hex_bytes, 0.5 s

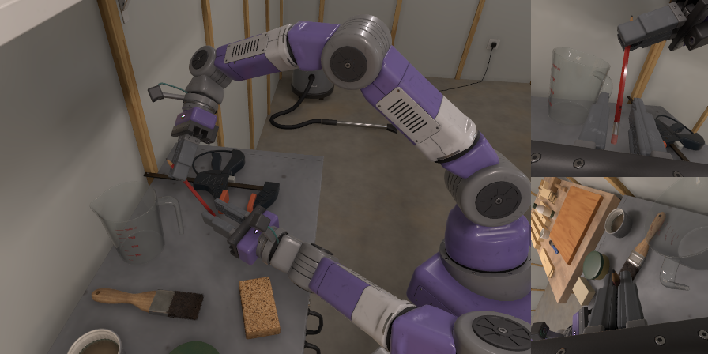R -174 473 574, -27 59 -76, -55 55 63, 6. L -109 548 541, -81 -3 58, 58 -15 80, 26. Camera 685, -1 65 76, 100 2 0

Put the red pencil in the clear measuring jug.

91776D764750824775FFF7F87FE6BF8137E7806B84
